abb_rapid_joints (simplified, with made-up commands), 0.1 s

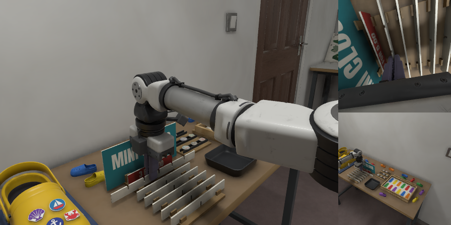R joints -36 79 81 64 -76 -89 85, 899 38 38, 7 -3 -100, -92 38 -7, 2. Torso joints 631. Base. Camera 632 492 385, 40 -85 -33, -91 -41 -3
MoveAbsJ [-35.6,78.9,80.7,64.1,-75.5,-89.2,85.2], v10, fine, tool0;
g_MoveTo 2.1;
Set_torso [631.4];
Set_base [0.0,0.0,0.0];

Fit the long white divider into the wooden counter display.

MoveAbsJ [-35.6,80.6,79.2,64.7,-76.4,-91.4,84.8], v150, fine, tool0;
g_MoveTo 0.0;
